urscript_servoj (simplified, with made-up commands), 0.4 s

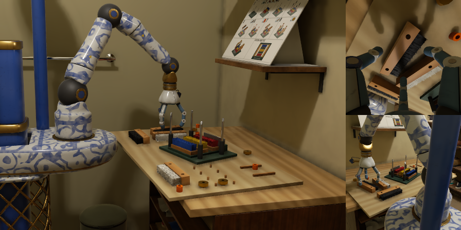R joints -34 25 -23 111 13 47 76, 467 113 62, -1 0 -100, 32 -95 0, 93, tips 0 -55 147, 48 27 147, -47 27 147. Torso joints 518. Base. Camera 25 -1562 445, 26 95 -20, 97 -26 3
servoj([-0.5962, 0.4327, -0.3960, 1.9379, 0.2219, 0.8187, 1.3268])
rq_move(87)
set_thumb([0.000, -0.055, 0.147])
set_index([0.048, 0.027, 0.147])
set_middle([-0.047, 0.027, 0.147])
set_torso([0.518])
set_base([0.000, 0.000, 0.0000])

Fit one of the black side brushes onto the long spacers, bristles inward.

servoj([-0.5885, 0.4464, -0.3948, 1.9487, 0.2359, 0.7946, 1.3292])
rq_move(89)
set_thumb([0.000, -0.054, 0.147])
set_index([0.047, 0.027, 0.147])
set_middle([-0.046, 0.027, 0.147])
